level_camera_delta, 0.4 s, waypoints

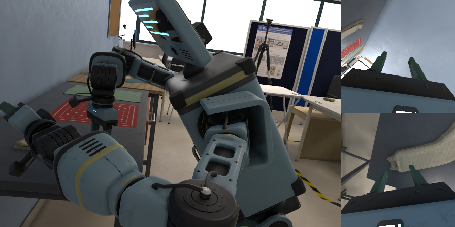R -175 354 809, 0 100 -2, -65 1 76, 60. L -344 236 636, -77 -1 64, -40 -77 -49, 60. Base. Camera 618, 4 27 96, 99 -13 0

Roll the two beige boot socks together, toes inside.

R506546503500501500500 L500499499555500455500 B500500500
